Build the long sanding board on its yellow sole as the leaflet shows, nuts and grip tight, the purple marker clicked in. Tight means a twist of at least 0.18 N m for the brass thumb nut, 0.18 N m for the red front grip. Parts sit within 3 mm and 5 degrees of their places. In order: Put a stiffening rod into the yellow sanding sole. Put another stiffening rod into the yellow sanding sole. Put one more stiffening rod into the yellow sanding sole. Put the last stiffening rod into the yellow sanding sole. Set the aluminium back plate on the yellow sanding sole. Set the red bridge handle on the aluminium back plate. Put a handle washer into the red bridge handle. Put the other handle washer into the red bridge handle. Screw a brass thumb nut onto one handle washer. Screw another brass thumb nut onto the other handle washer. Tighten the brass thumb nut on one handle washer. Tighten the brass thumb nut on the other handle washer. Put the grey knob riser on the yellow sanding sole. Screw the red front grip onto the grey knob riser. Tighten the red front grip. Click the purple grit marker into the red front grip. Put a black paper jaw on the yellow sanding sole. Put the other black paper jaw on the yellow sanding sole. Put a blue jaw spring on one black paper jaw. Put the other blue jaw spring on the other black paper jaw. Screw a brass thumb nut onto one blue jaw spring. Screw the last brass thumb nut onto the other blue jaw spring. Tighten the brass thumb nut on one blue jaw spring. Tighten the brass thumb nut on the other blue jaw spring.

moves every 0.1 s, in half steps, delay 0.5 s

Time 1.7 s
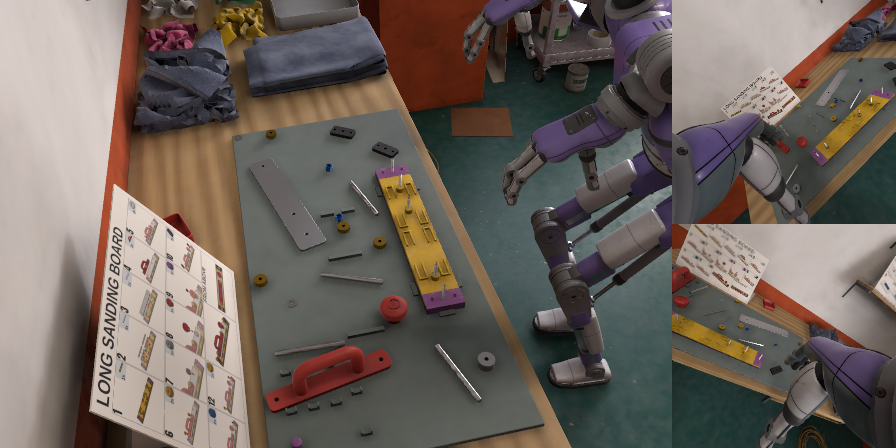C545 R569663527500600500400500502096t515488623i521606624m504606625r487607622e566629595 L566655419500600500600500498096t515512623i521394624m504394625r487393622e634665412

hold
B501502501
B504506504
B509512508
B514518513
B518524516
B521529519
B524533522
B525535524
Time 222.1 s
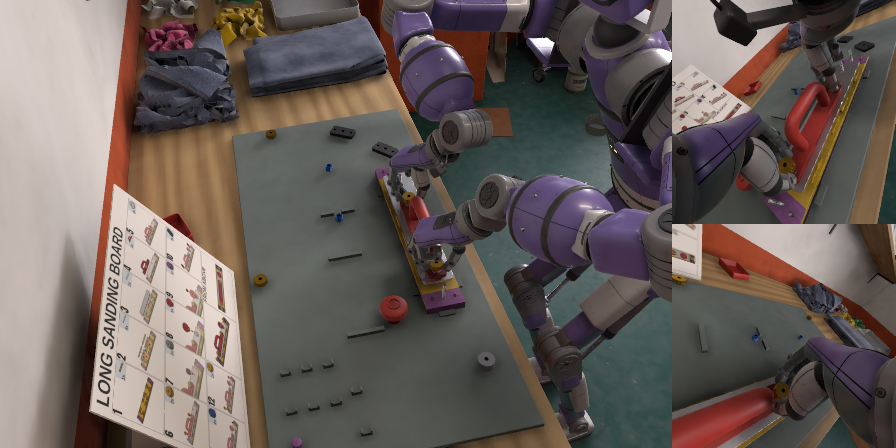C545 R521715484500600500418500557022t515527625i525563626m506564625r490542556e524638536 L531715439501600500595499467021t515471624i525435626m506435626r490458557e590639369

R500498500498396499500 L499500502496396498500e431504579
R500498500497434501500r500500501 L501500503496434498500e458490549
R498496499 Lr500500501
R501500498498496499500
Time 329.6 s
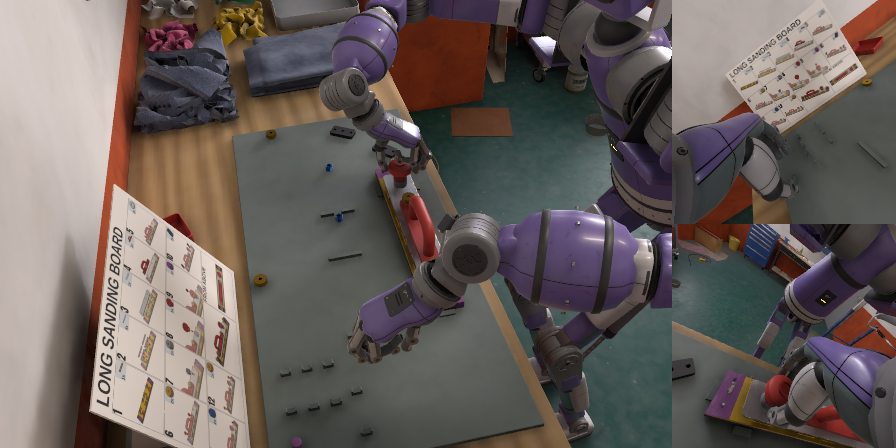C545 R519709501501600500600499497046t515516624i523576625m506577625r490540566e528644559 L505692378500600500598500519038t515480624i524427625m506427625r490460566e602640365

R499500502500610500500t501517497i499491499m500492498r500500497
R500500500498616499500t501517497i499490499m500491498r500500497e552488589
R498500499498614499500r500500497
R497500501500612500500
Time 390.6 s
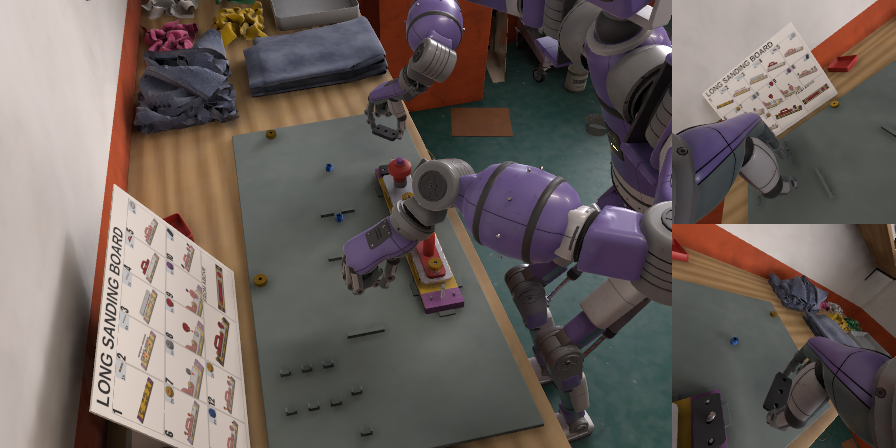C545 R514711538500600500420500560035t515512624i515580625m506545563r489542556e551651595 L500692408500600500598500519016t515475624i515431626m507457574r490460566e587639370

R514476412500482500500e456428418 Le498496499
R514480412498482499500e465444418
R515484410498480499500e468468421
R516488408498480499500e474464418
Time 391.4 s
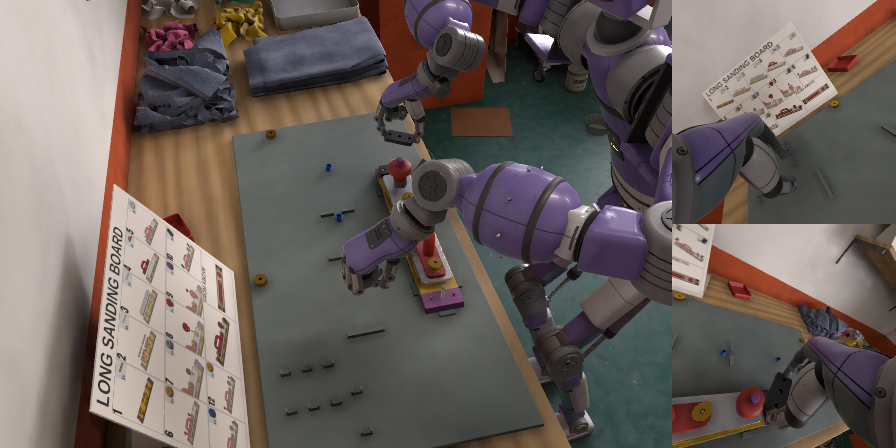C545 R519693505500600499408500539035t515512624i515580625m506545563r489542556e533632569 L500692408500600500598500519016t515475624i515431626m507457574r490460566e587639370

R514502407498480499500e493500420
R515506410497480501500
R516508413497480501500
R515512410497480501500
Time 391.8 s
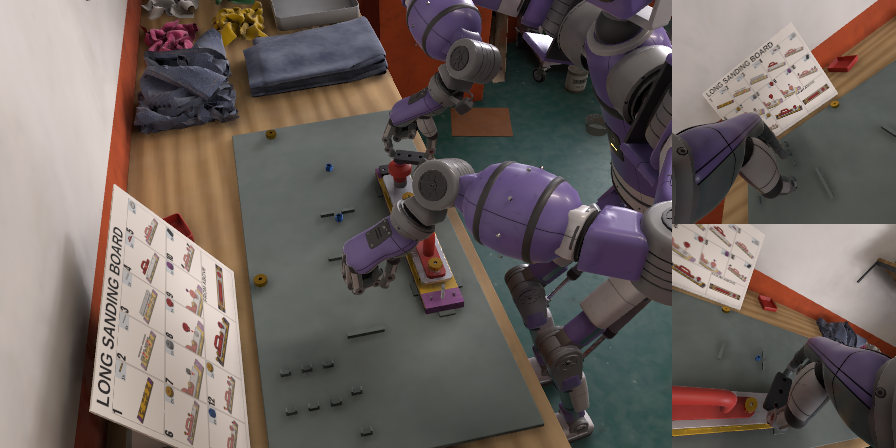C545 R522691486501600499403501525035t515512624i515580625m506545563r489542556e528627551 L500692408500600500598500519016t515475624i515431626m507457574r490460566e587639370

R514514412497482501500
R514520412498482499500
R513524414498482499500
R513532414497480501500e509546438
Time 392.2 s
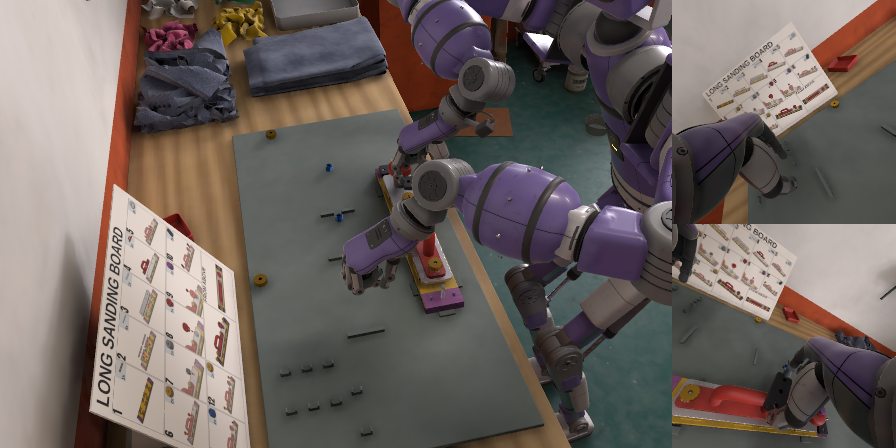C545 R526691467501600498401501512035t515512624i515580625m506545563r489542556e527627534 L500692408500600500598500519016t515475624i515431626m507457574r490460566e587639370

R513540418497482501500e507572446
R511548432497486501500e508590453
R508554449497488501500e509590467
R504548473e507574484
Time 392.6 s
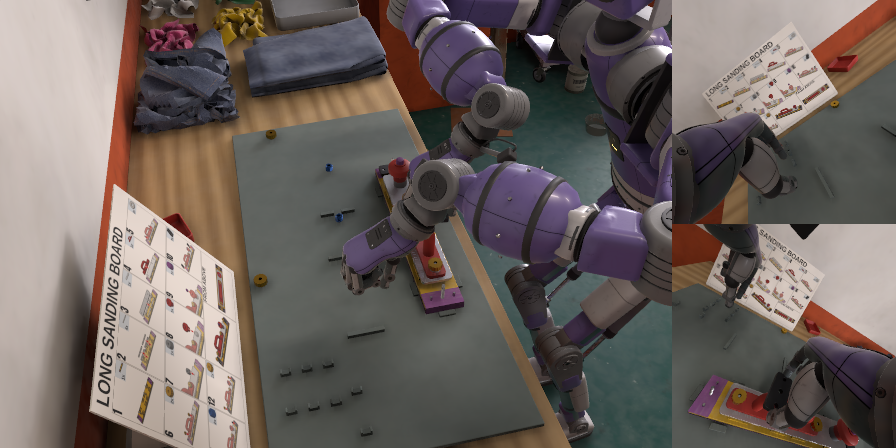C545 R529695448502600498400502498035t515512624i515580625m506545563r489542556e527631519 L500692408500600500598500519016t515475624i515431626m507457574r490460566e587639370

R501538489e505560498
R500524500e503536503
hold
hold
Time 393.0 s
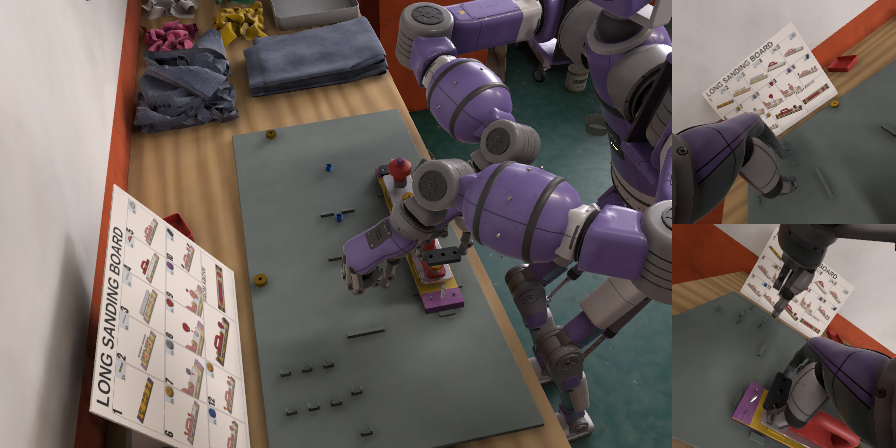C545 R532703431502600497401502485035t515512624i515580625m506545563r489542556e530644506 L500692408500600500598500519016t515475624i515431626m507457574r490460566e587639370

Rt500514499r500501499
R500500500
R498502499502500501500
R498504499504500502500e504514495
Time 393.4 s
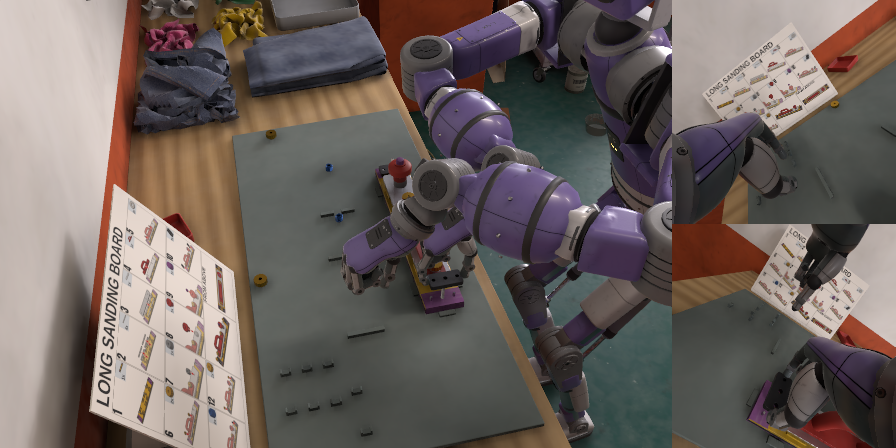C545 R532711427502600497402502482035t515512624i515580625m506545563r489542556e531656505 L500692408500600500598500519016t515475624i515431626m507457574r490460566e587640370

R498510499e505524498
R500520500e504528500
R500526500e504526502
R500530500e505532502
R500532500e507536503
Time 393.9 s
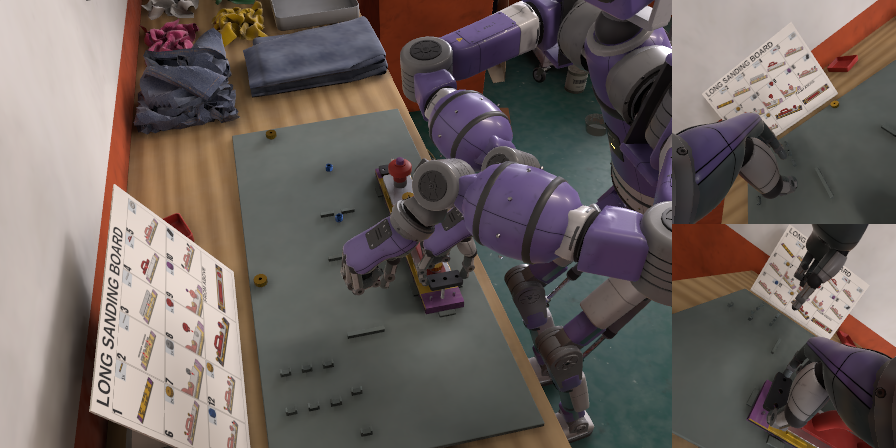C545 R532711427502600497402501482035t515512625i515580625m506545563r489543555e531657504 L500692408500600500598500519016t515475624i515431626m507457574r490460566e587639370

R500530500e507534503
R500522500
R500516500
hold
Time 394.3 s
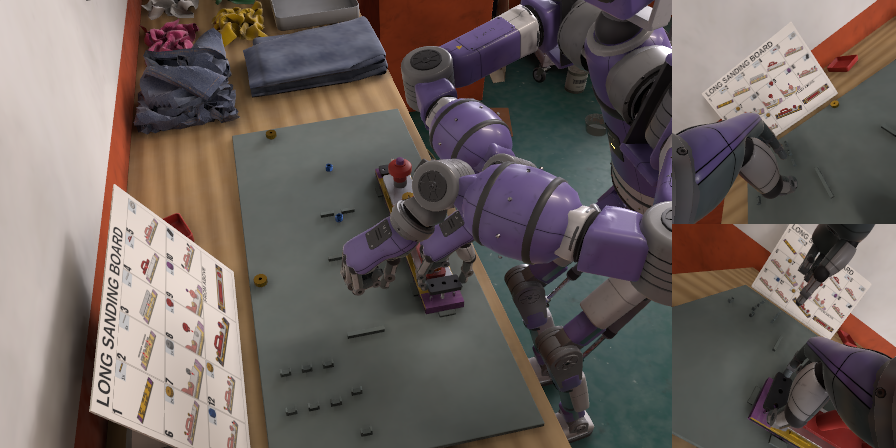C545 R532715427501600498402501482035t515512625i515580625m506545563r489543555e532662504 L500692408500600500598500519016t515475624i515431626m507457574r490460566e587640370

hold
hold
Rt500507500i501493500
Rt500501500i500499500
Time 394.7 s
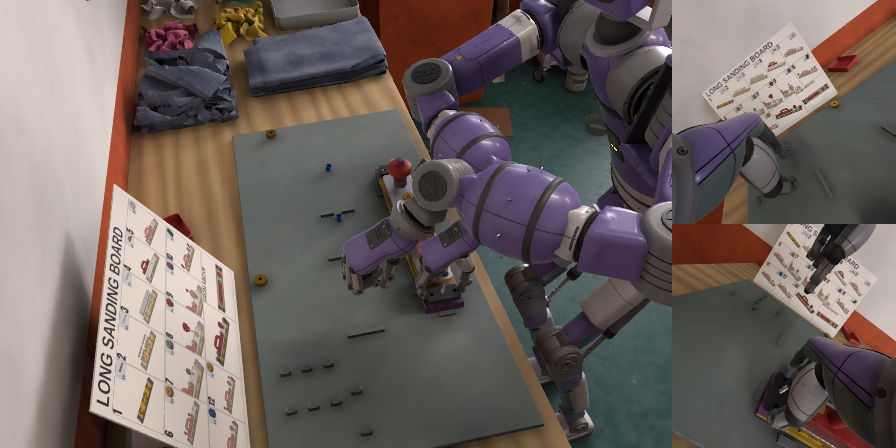C545 R532721427501600498402501482035t515512625i515580625m506545563r489543555e533668505 L500692408500600500598500519016t515475624i515431626m507457574r490460566e587640370

Rt500499500i500501500
Rt500498500i500502500
Rt500498500i500502500
Rt500497500i500503500
Rt500494500i500507500m500499504r500498504
Ri500506500m500500506r501497506
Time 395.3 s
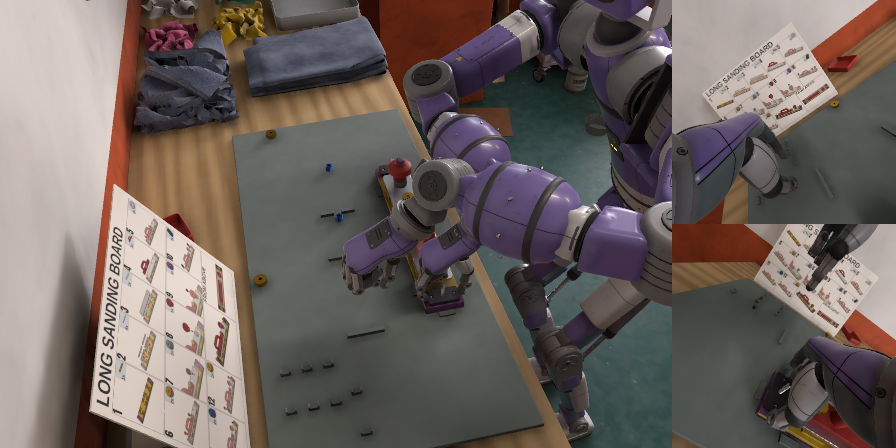C545 R532722427501600498402501482036t515512625i515581625m506545563r489543555e533669505 L500692408500600500598500519016t515475624i515431626m507457574r490460566e587640370

Rm500500506r500498508
Rm500500506r500499506
Rm500499505r500500504
Rr500500503
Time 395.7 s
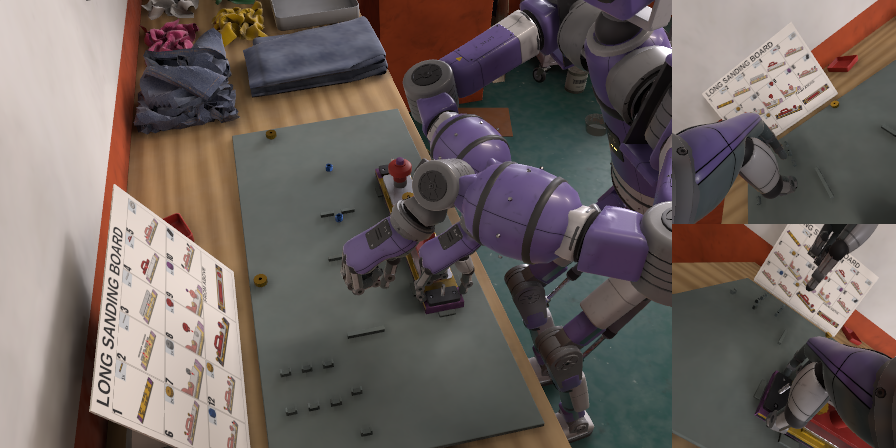C545 R532722427501600498402501482041t514509625i515584625m506545563r489543555e533669505 L500692408500600500598500519016t515475624i515431626m507457574r490460566e587640370

Rm500500502
hold
R500492500
R500474500
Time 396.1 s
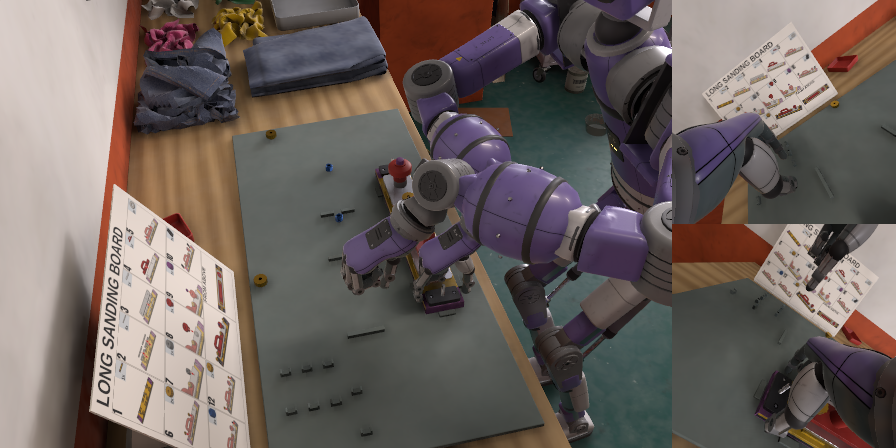C545 R532722427501600498402501482048t515504625i515589625m506544571r490540564e533669505 L500692408500600500598500519016t515475624i515431626m507457574r490460566e587640370

R498448504
R496424509
R485414528e478440523
R472420557e468428556
R460438583e467444582
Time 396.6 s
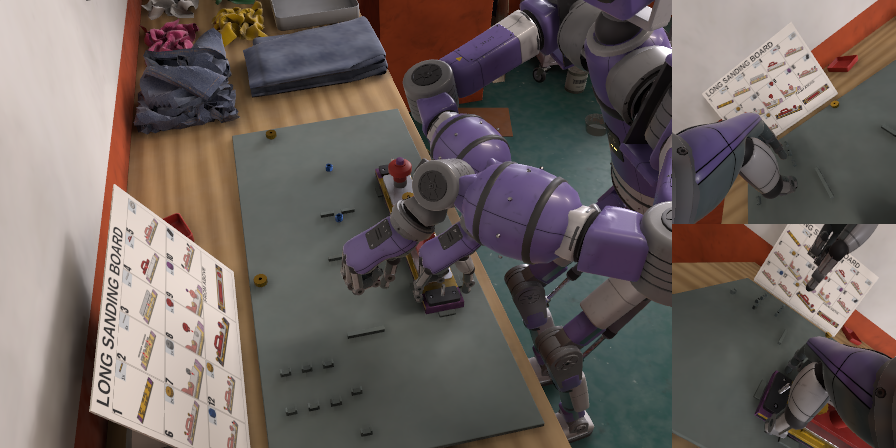C545 R532721427501600498402501482048t514504625i515589625m506544574r490540566e533668505 L500692408500600500598500519016t515475624i515431626m507457574r490460566e587640370

R454454596503500499500e473466598
R448466604e481478610
R448474604e489484616
R446480609e498490620 L498502510
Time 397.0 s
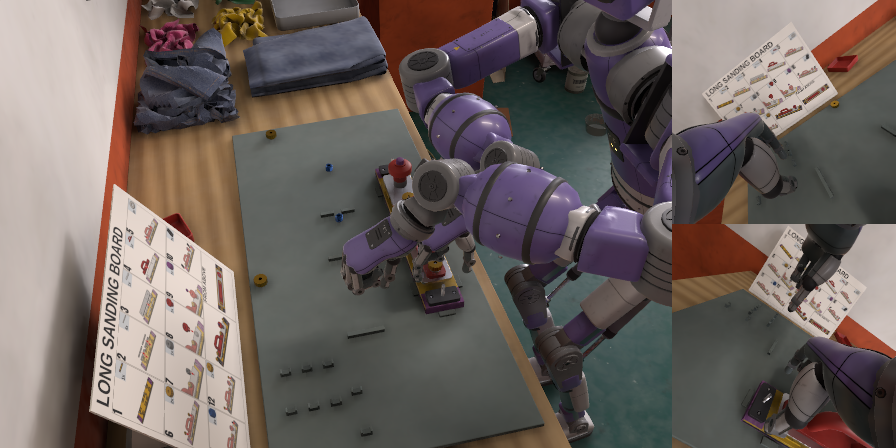C545 R531707430501600498402500482048t514504625i515589625m506544574r490540566e530661507 L500692408500600500598500519016t515475624i515431626m507457574r490460566e587639370

R447486606e508492613 L494500528
R447490606502500501500e517492613 L490502555
R447492608e526494615 L486504584
R447492608e535506611 L480506605
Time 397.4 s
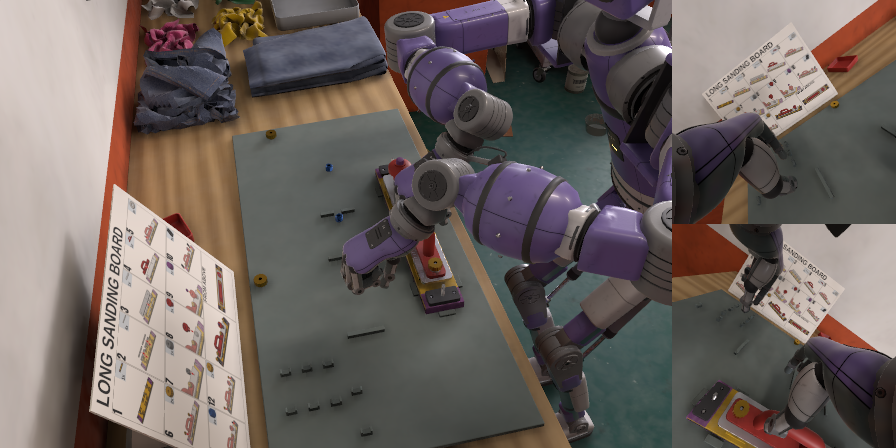C545 R521696448501600498402501482048t514504625i515589625m506544574r490540566e525652527 L500692408500600500598500519016t515475624i515431626m507457574r490460566e587639370

R449496607 L478508615
R447498608 L478512620
R447498608502498501500 L478516620
R448500608 L478520620e429500580
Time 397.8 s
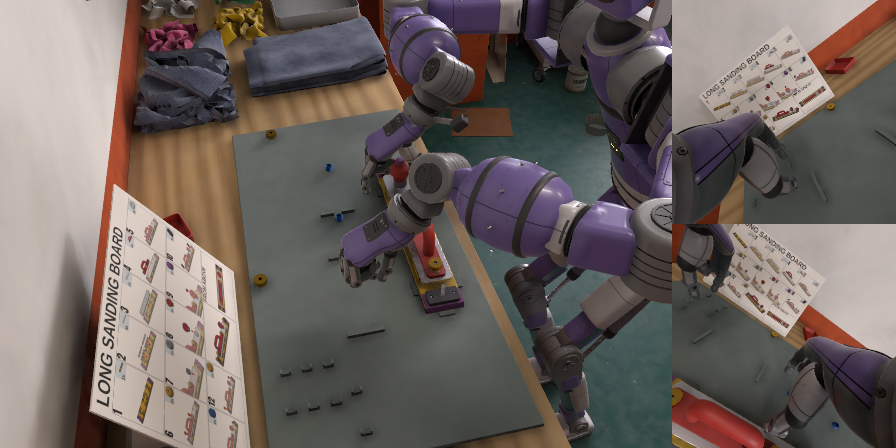C545 R510693471501600499402501482048t514504625i515589625m506544574r490540566e526650552 L499692414500600500598500519016t515475624i515431626m507457574r490460566e584639372

R446498609 L478524620
R446500609 L478528620500502500500
R450500605e550492554 L481536614
R455500594 L481546608e454526596
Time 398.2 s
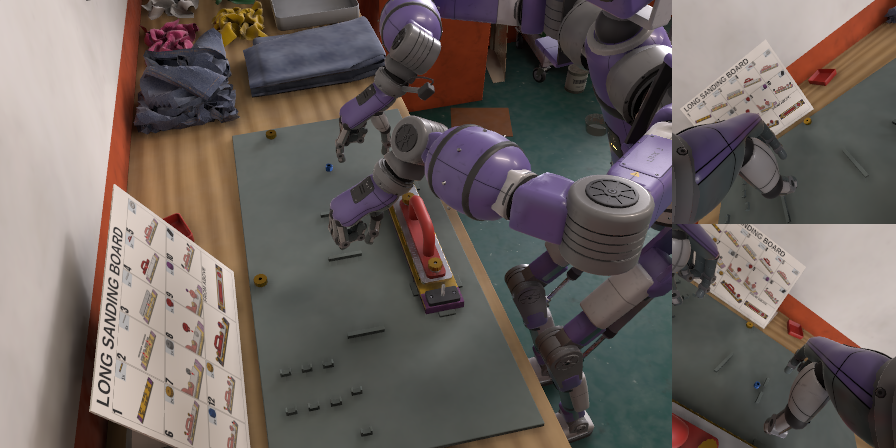C545 R499692494500600499402500482048t514504625i515589625m506544574r490540566e534651574 L494694437500600500598500519016t515475624i515431626m507457574r490460566e568638384

R464500574 L483560595e466530590
R476500548 L486564573
R487502523 L492564541
L499546513
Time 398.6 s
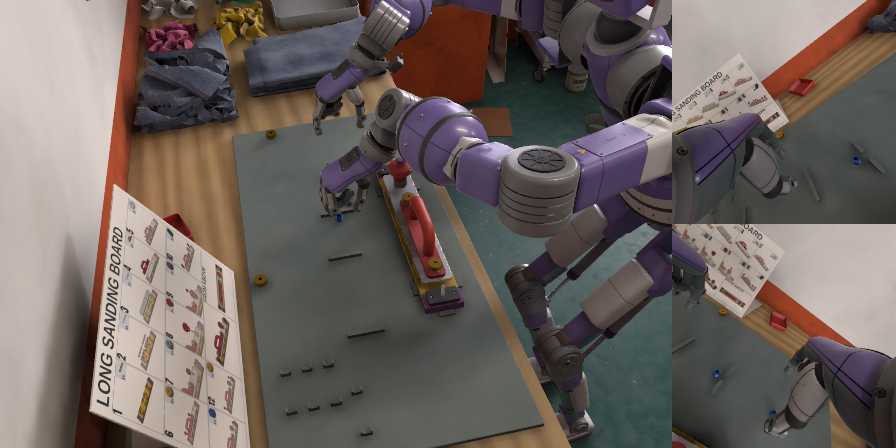C545 R487691517500600500402500481048t514504625i515589625m506544574r490540566e545651589 L490699462500600500598500518016t515475624i515431626m507457574r490460566e553640402

L499522502
hold
L500500500
hold
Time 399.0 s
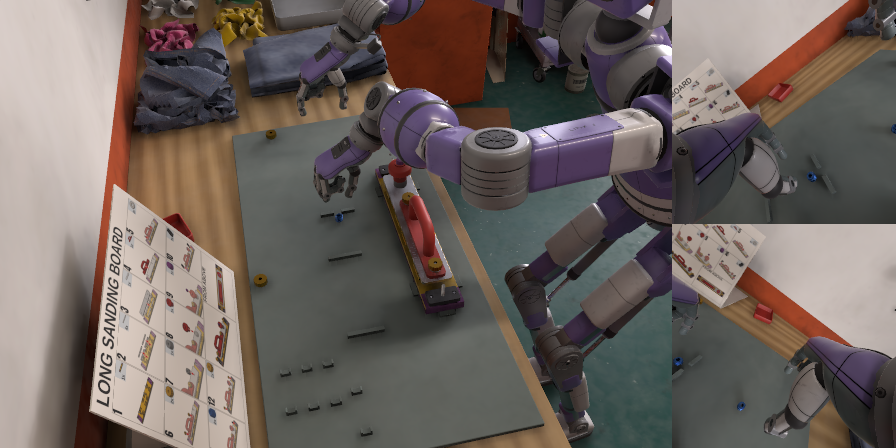C545 R479691533500600500402500481048t514504625i515589625m506544574r490540566e552649595 L486710483501600499598499518016t515475624i515431626m507457574r490460566e545647421

L501510498
L501524498
L503536499
L502538501
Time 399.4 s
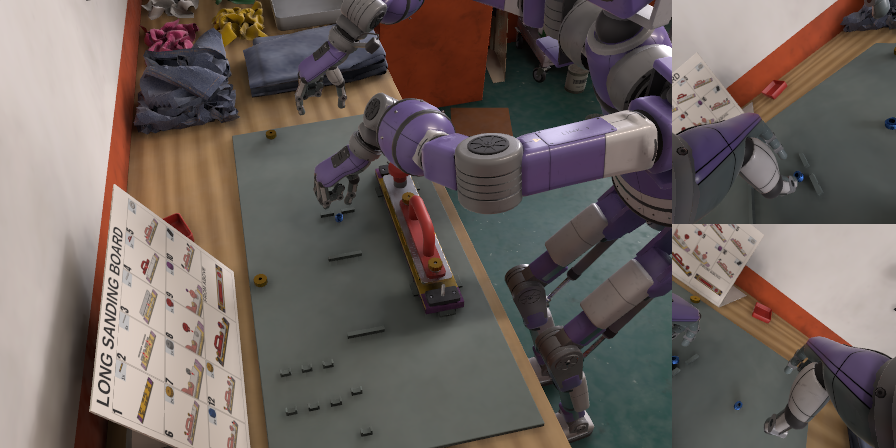C545 R479692533500600500402500481048t514504625i515589625m506544574r490540566e552649595 L486716484500600500598500518016t515475624i515431626m507457574r490460566e545651423

L500532500
L500520500
L500512500
hold
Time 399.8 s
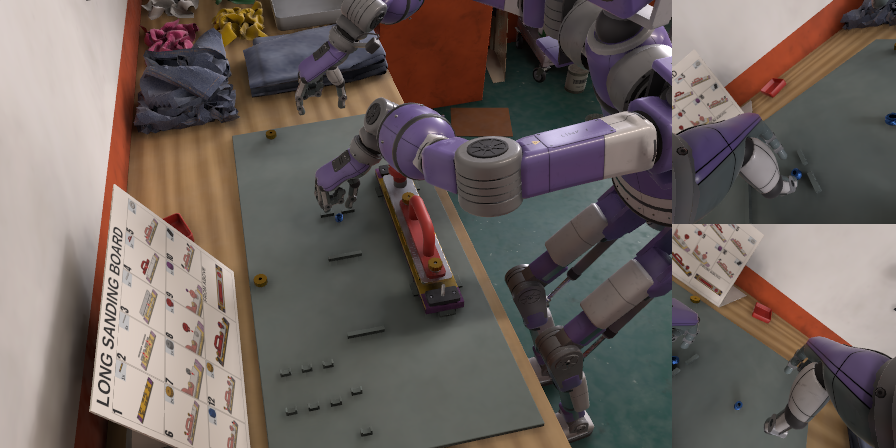C545 R479692533500600500402500481048t514504625i515589625m506544574r490540566e552649595 L486719484500600500598500518016t515475624i515431626m507457574r490460566e545652423

hold
hold
Lt500496500i501507499
hold
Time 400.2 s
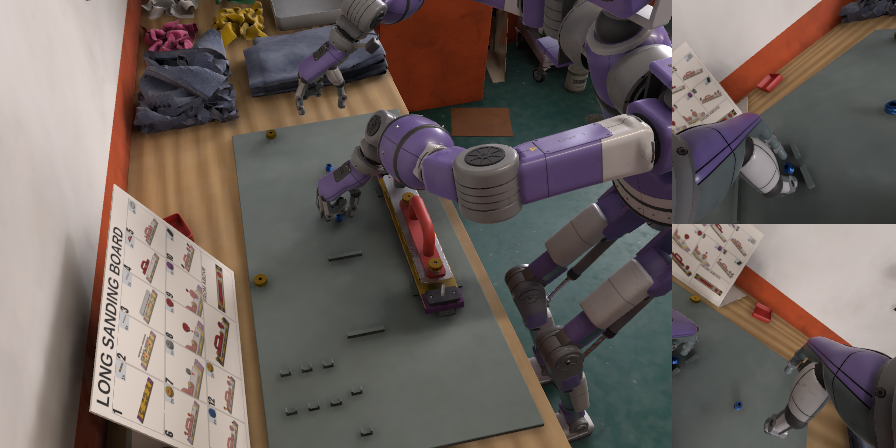C545 R479692533500600500402500481048t514504625i515589625m506544574r490540566e552649595 L486725484500600500598500518016t515475624i515431626m507457574r490460566e545656424

Li500506500
Lt500496500i500504500
Li500504500
Lt500497500i501505500
Lt499496500i500504500
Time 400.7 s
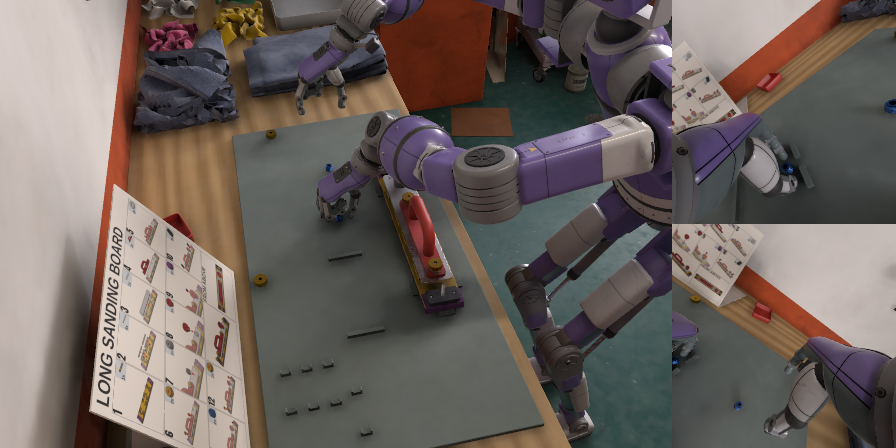C545 R479692533500600500402500481048t514504625i515589625m506544574r490540566e552649595 L486726484500600500598500518013t515473624i515434625m507457574r490460566e545657424

Lt500499500i500501500
Lt500495499i500505498m500500499r500500499
Lt501492497i502508496m500500497r500500497
Lt501491497
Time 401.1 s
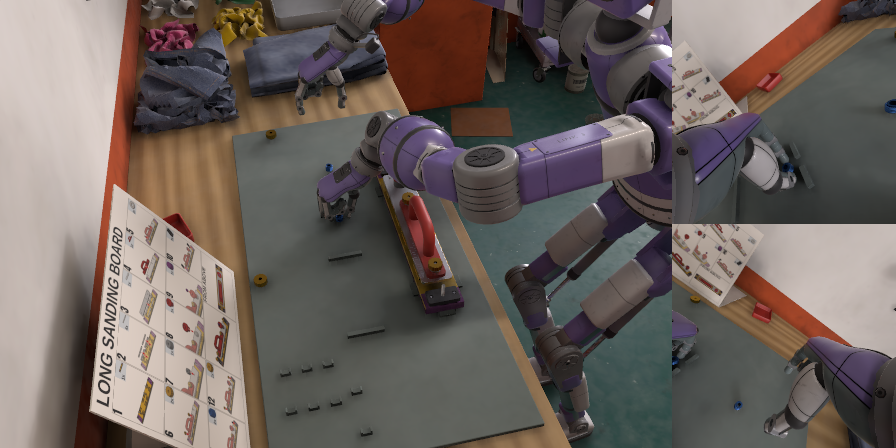C545 R479692533500600500402500481048t514504625i515589625m506544574r490540566e552649595 L486725484500600500598500518006t515469624i516440625m507457574r490460566e545657424

Lt501490497i502509497m500500497r500500497
Li501509498m500500497r500500497
Lm500500497
Li501510497m500500497r500500497
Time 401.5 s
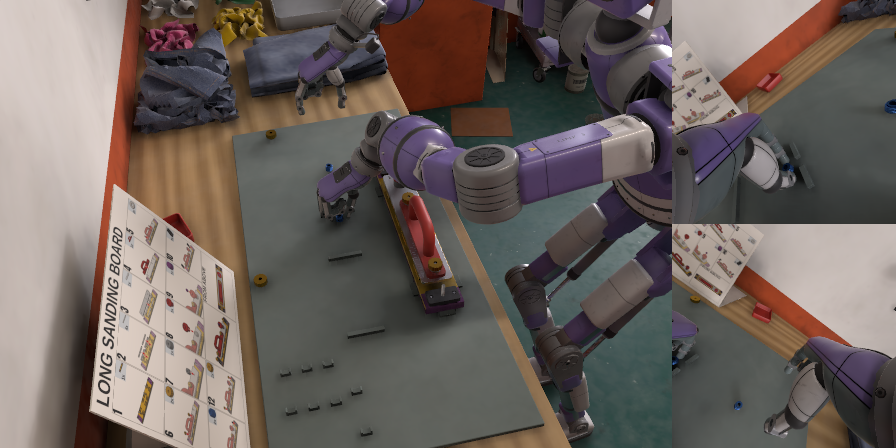C545 R479692533500600500402500481048t514504625i515589625m506544574r490540566e552649595 L486725484500600500598500518004t515468624i516441625m507456574r490460565e545657424

hold
Lm500500497r500499497
hold
L500496500t501494499i501506499m500500497e498490499
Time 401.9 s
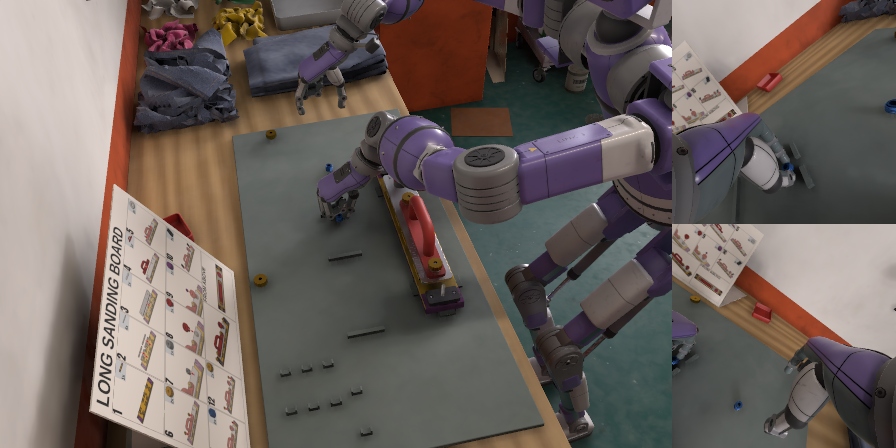C545 R479692533500600500402500481048t514504625i515589625m506544574r490540566e552649595 L486726484500600500598500518003t515467624i516441625m507456570r490460561e545657424

L500486500t501495499i501505499m500499498r500499499
L500472500t500495499m500499500r500499500
L500460500r500499501
L500464500
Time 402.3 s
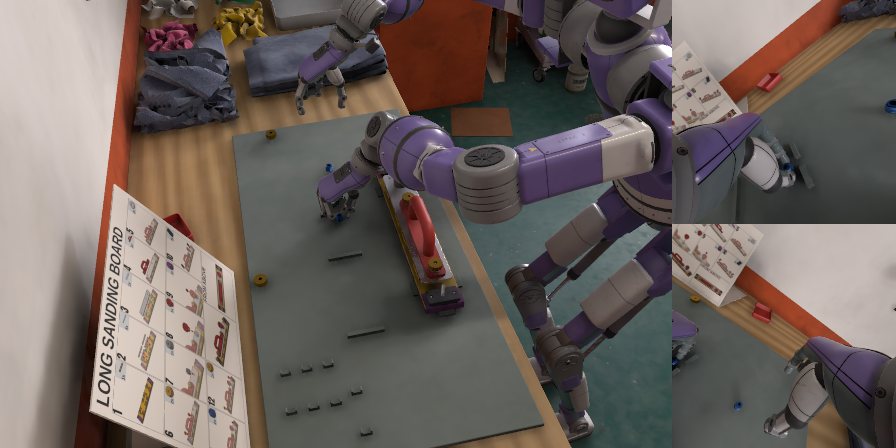C545 R479692533500600500402500481048t514504625i515589625m506544574r490540566e552649595 L486726484500600500598500518003t516467624i516442625m507456566r490459558e545657424

L500482500
R500500500 L500496500
hold
hold
